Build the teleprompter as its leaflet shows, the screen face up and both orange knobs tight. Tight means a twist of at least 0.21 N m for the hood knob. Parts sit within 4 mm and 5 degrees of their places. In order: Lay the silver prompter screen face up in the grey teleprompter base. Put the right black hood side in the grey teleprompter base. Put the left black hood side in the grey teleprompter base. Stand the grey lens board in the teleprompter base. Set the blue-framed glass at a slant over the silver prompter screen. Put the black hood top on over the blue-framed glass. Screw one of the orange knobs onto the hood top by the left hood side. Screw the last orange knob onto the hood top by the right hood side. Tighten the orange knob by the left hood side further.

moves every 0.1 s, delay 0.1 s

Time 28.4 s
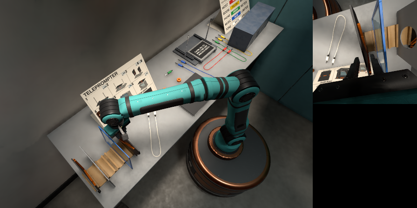C557 R458721349502600503430503428032

R502521501
R502514501
hold
hold
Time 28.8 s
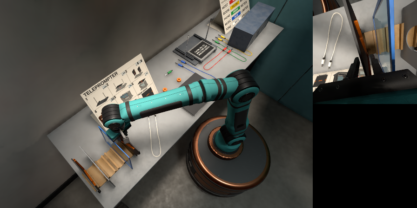C557 R458729349502600503431503428032

hold
R501499500500500500468
hold
hold
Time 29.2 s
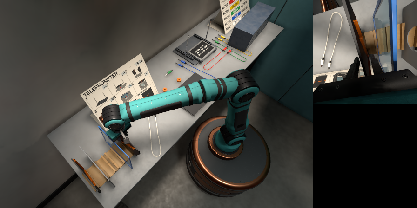C557 R458730349502600503430503428025

hold
R501498500
R501494500
R501490500
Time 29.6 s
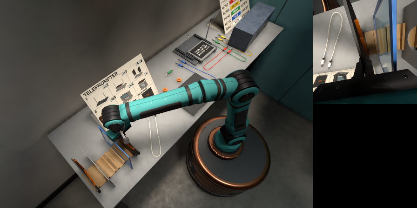C557 R458730349503600503431504428005

R501481500
R501476499
R501476499
R501480499
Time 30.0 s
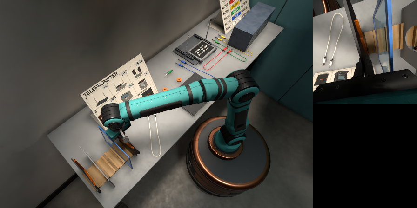C557 R458726349502600503431504428005

R501487500
hold
hold
hold
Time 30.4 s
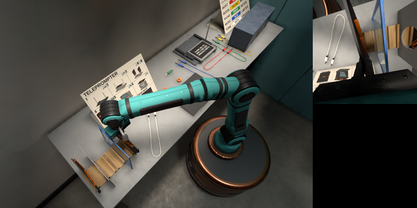C557 R458721349502600503431503428005

R510498511
R519497522
R531495536
R539494545499500500500
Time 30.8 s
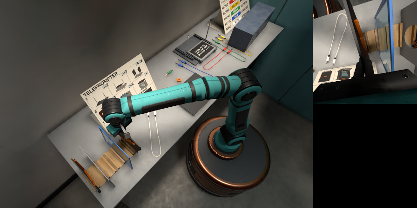C557 R461721353502600503430503428005

R544494551
R546494554
R547494554
R548494554500500499500
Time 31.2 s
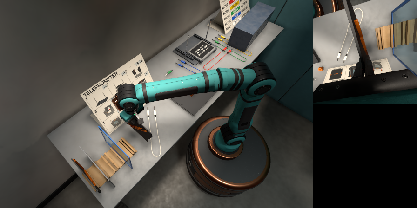C557 R475720369502600501430502428005

R548495554
R548495555
R548495555
R548494555500500499500
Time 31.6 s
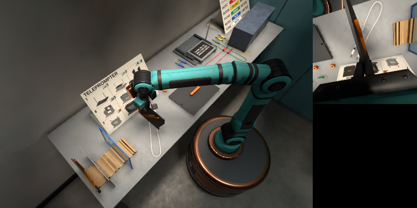C557 R490719387503600501430503428005

R548494555
R548494555
R547494555500500500500
R547495555
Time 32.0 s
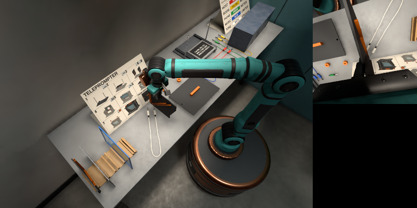C557 R506718405503600500430503428005

R546494556500500500500
R546495556
R545495556
R545495557500500499500
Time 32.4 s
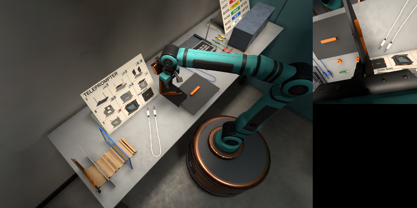C557 R521717423503600500430502428005

R543495558
R542496559
R541496559
R541497560501500500500
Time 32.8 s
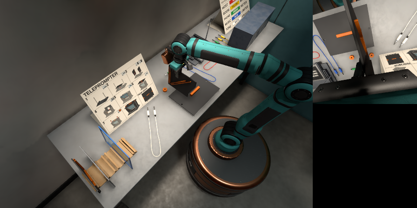C557 R535716442503600499430502428005

R541497560
R541498560
R541498560501500500500
R541498560
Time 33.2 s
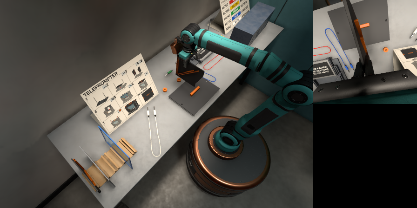C557 R549716462503600499430501428005

R541498560
R541498560501500500500
R541498560
R540498560
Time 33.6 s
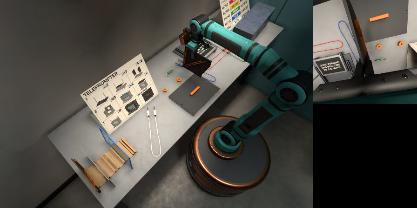C557 R562716481502600499430501428005

R537498562
R534498564500499500500
R529499566
R525499568
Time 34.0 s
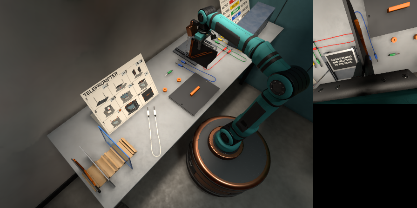C557 R574715502502600499431501428005

R520500569501500500500
R517499571
R514500571
R513499571
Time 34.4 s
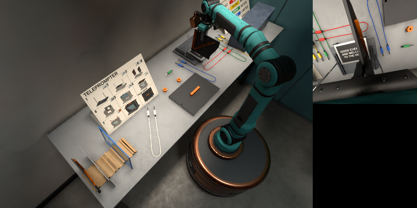C557 R581716524501600500431500428005

R513500571
R515499570501500501500
R517500570
R519500568
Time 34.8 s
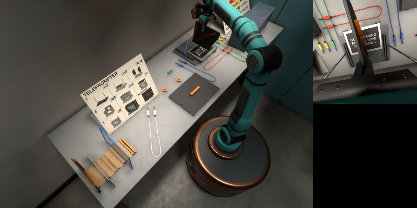C557 R586716548501600500431500428005

R521502565
R521505560
R518510547
R513513532
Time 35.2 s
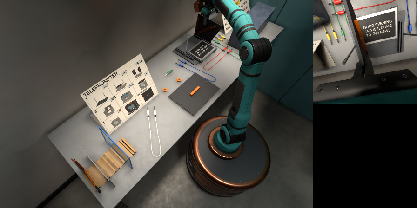C557 R593717569500600500431500428005

R507510516
R503504506
hold
R501498499
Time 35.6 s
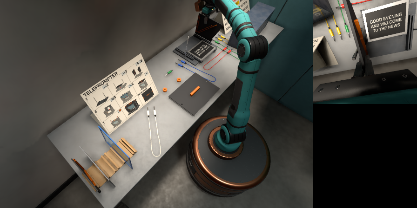C557 R595721576500600500431500428005

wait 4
R499497497
hold
hold
hold
